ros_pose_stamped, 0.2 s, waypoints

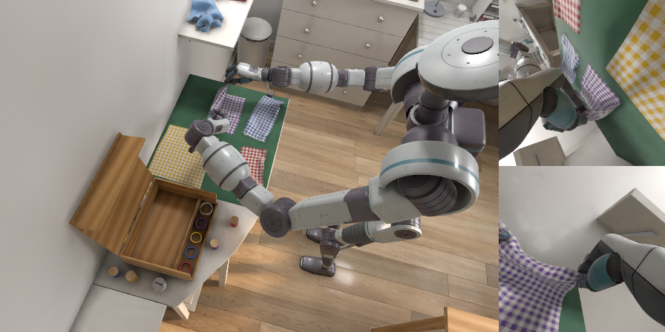R 762 -356 99, 67 3 -75, 75 2 67, 0, tips 20 52 154, 30 67 156, 5 61 154. L 765 -152 85, 50 -77 -39, 87 40 29, 0, tips 18 -47 154, 30 -60 154, 5 -62 155. Base. Camera 440 741 1328, 7 -49 -87, -95 -29 9
right_pose: {position: {x: 0.7616, y: -0.3563, z: 0.0990}, orientation: {x: 0.648, y: 0.673, z: 0.260, w: 0.244}}
right_gripper: {position: 0.0000}
right_thumb: {thumb_x: 0.0197, thumb_y: 0.0524, thumb_z: 0.1539}
right_index: {index_x: 0.0302, index_y: 0.0668, index_z: 0.1558}
right_middle: {middle_x: 0.0054, middle_y: 0.0614, middle_z: 0.1543}
left_pose: {position: {x: 0.7646, y: -0.1516, z: 0.0851}, orientation: {x: 0.514, y: 0.658, z: -0.183, w: 0.519}}
left_gripper: {position: 0.0000}
left_thumb: {thumb_x: 0.0179, thumb_y: -0.0467, thumb_z: 0.1536}
left_index: {index_x: 0.0298, index_y: -0.0597, index_z: 0.1539}
left_middle: {middle_x: 0.0051, middle_y: -0.0620, middle_z: 0.1550}
base: {forward: 0.0000, left: 0.0000, turn_left: 0.000}

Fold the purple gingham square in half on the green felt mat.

right_pose: {position: {x: 0.7467, y: -0.3561, z: 0.0909}, orientation: {x: 0.650, y: 0.677, z: 0.255, w: 0.234}}
right_thumb: {thumb_x: 0.0220, thumb_y: 0.0638, thumb_z: 0.1504}
right_index: {index_x: 0.0295, index_y: 0.0583, index_z: 0.1529}
right_middle: {middle_x: 0.0058, middle_y: 0.0594, middle_z: 0.1531}
left_pose: {position: {x: 0.7514, y: -0.1523, z: 0.0790}, orientation: {x: 0.540, y: 0.639, z: -0.175, w: 0.520}}
left_thumb: {thumb_x: 0.0219, thumb_y: -0.0586, thumb_z: 0.1502}
left_index: {index_x: 0.0290, index_y: -0.0543, index_z: 0.1523}
left_middle: {middle_x: 0.0057, middle_y: -0.0578, middle_z: 0.1530}
base: {forward: 0.0000, left: 0.0001, turn_left: 0.000}
